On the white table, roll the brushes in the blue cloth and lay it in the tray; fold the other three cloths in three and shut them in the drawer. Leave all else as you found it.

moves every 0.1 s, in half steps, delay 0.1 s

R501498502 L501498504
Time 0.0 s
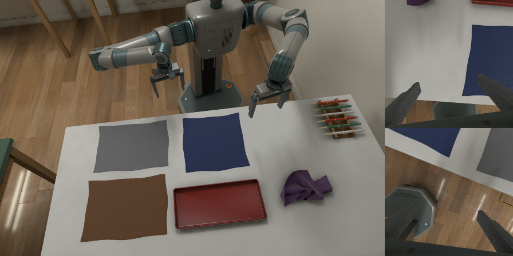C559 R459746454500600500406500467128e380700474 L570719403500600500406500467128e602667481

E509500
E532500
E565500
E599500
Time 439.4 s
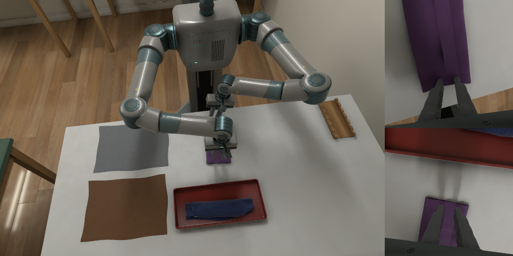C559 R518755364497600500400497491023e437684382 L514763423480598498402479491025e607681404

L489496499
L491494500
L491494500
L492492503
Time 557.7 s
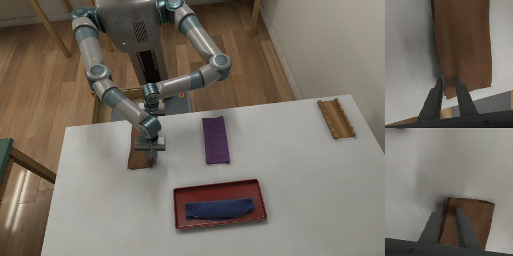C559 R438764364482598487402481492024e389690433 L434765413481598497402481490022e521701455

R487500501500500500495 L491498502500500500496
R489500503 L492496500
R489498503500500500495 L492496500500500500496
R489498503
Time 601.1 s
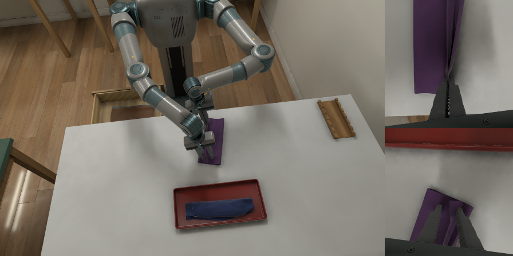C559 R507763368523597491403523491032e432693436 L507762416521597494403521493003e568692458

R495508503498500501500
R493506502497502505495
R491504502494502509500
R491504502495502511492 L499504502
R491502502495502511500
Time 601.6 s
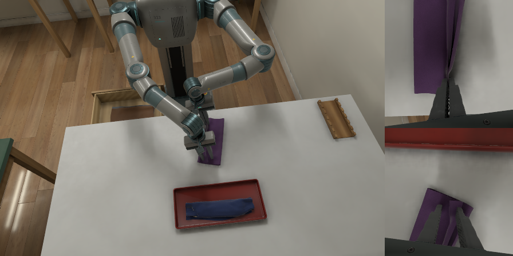C559 R506764368520597489402520492032e433692436 L507762416521597494403521493003e568692458

R489500501497502510488
R491498502497500510500
R491498502498500508495
R491498504498500506500
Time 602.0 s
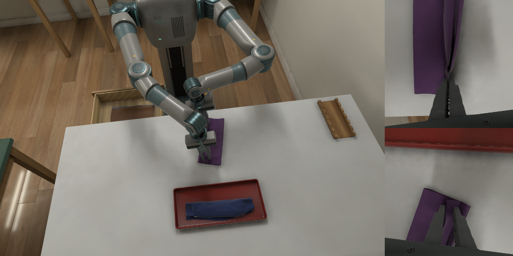C559 R505764368515598488401514493018e435692437 L507762416522597494403521493003e568692457

R491496504499500504496
R491496504
R491496504499500502497
R489498503
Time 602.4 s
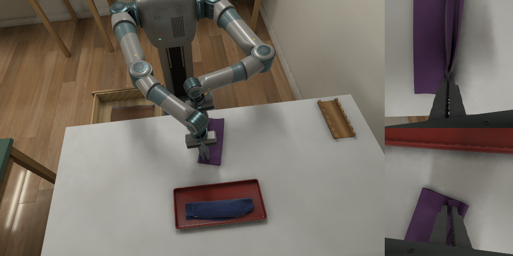C559 R504764368512598487401512492002e435691437 L507762416522597494403521493003e568692457

R491496504500500500504
R491498502
hold
hold
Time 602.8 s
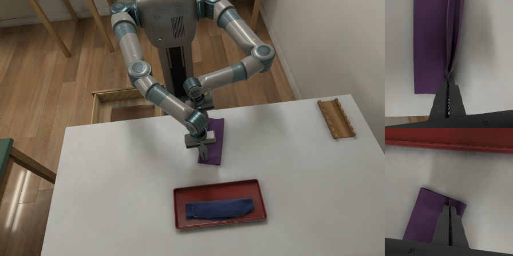C559 R503764368512598487401511492002e434691437 L507762416522597494403521493003e568692458

R497498503500500500495
hold
R495498503
hold
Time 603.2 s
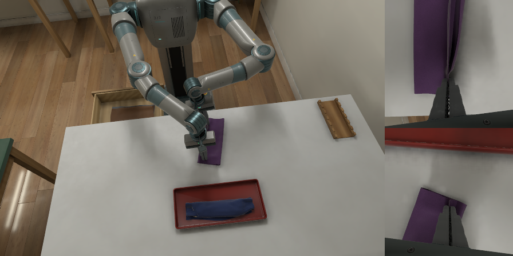C559 R503764368512598487401511492002e434691437 L507762416522597494403521493003e568692458

R495498503
hold
hold
R497492503501502498500
R495486505
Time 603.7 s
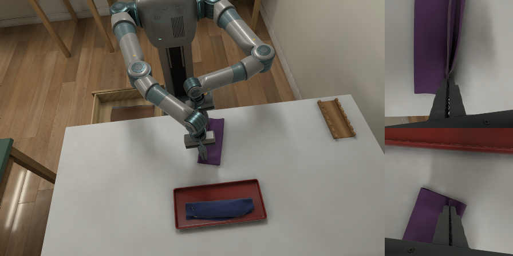C559 R503764368512598487401511492002e434691437 L507762416522597494403521493003e568692458

R493482504503504497500
R492478506505504497500
R494476507505506495500
R495476505503506495500
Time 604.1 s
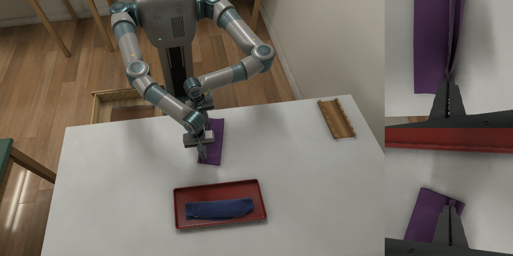C559 R502761368514598489401513495002e432689436 L507762416522597494403521493003e568692458

R497476505504506493500
R497478503503504490500
R499478504503504488500
R501480502503504488500
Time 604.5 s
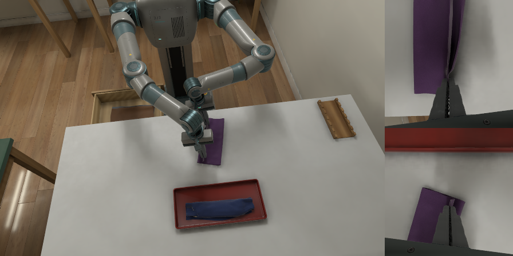C559 R502757368518598490402518498002e429688435 L507762416521597494403521493003e568692458

R501482504504504486500
R501486504504504485500
R497496503503506480500 L499504504
R495504503504504476500
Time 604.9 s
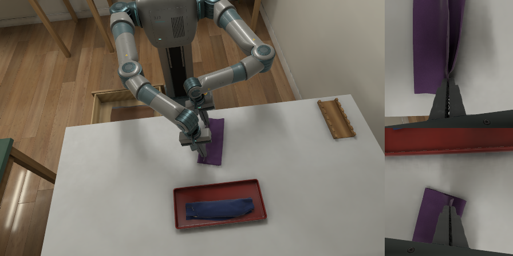C559 R503755368525596491403525501002e424688434 L507762416521597494403521493003e568692458

R491514502505504474500
R489520501506504470500
R491522502505502472500
R491520502504502476500
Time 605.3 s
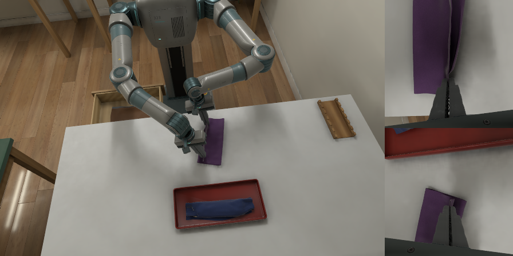C559 R501758368539592493408539504002e413694432 L507762416521597494403521493003e568692458

R493512502504500485500
hold
R499500504501500496500
hold
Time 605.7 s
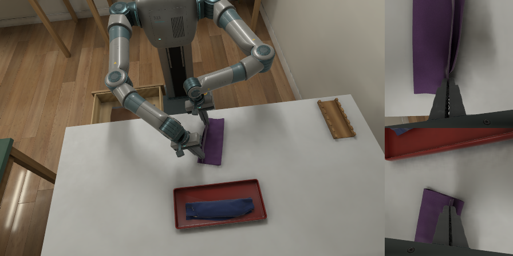C559 R501760368545589495411545504002e409697432 L506762416522597494403521493003e568692458

hold
hold
R498498501500500500510
R496496501500500500508
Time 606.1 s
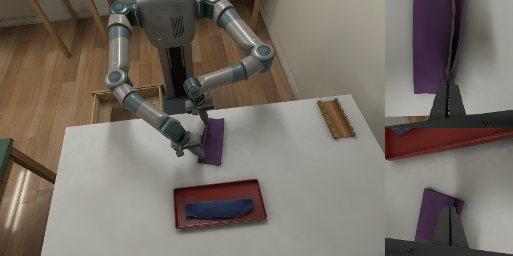C559 R501760368545589494411545505012e409697432 L507762416522597494403521493003e568692457

hold
R493494502500500500505
R493494502
R491494502500500500509
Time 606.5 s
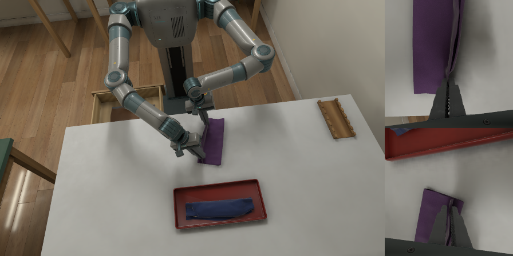C559 R500760368545589495411545505015e409697431 L507762416522597494403521493003e568692457

R491490502499502502500
R489486501498502506504
R489480501499502512500
R489476503498504516503
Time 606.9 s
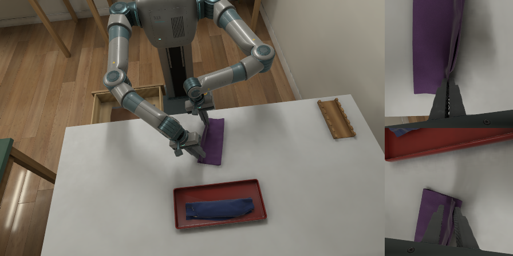C559 R499758368542590494410543505023e408695431 L506762416522597494403521493003e568692458

R491474504499504518500
R493476502499504518503
R495482503499504520500
R498486501497504518500
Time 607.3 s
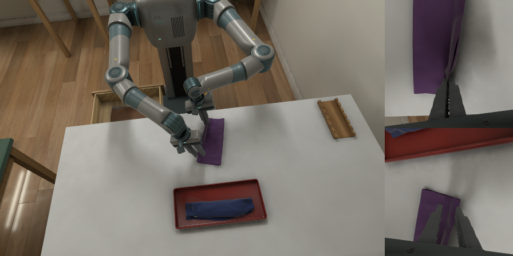C559 R498755368533594493406534507029e413690432 L507762416522597494403521493003e568692457

R497490503497504518500
R497492503498504514500
R498492501
R498496501498502506500
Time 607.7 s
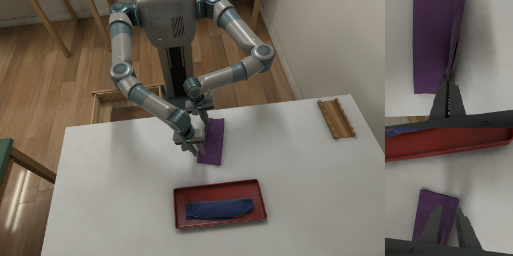C559 R498753368525596491404526509029e418687432 L507762416522597494403521493003e568692457

R498498501
hold
R499498504500500500500
hold
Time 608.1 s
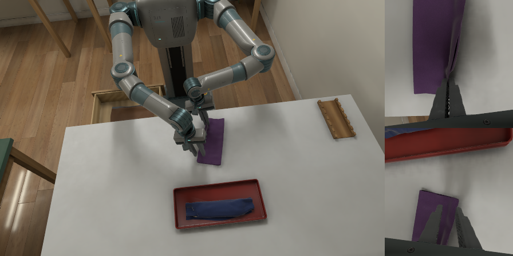C559 R498753368524597491403525509029e419687432 L507762416522597494403521493003e568692457

hold
hold
R499498502
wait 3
R497508505504502499500
R493518511507506498500
